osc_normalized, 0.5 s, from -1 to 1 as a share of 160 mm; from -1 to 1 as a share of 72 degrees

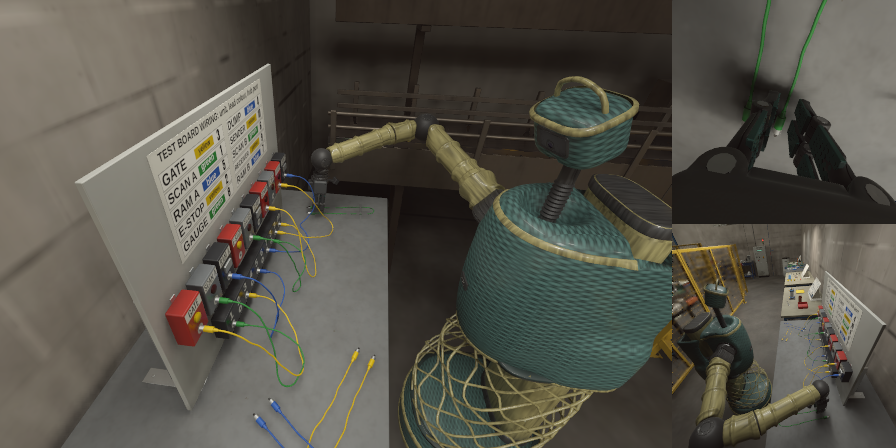R 718 -477 40, 7 1 -100, -17 99 0, 23. Base. Camera 539 746 831, 6 -81 -58, -100 -10 2

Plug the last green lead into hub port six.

[0.000, 0.001, -0.130, 0.000, 0.000, 0.000, 0.59, 0.000, 0.000, 0.000]
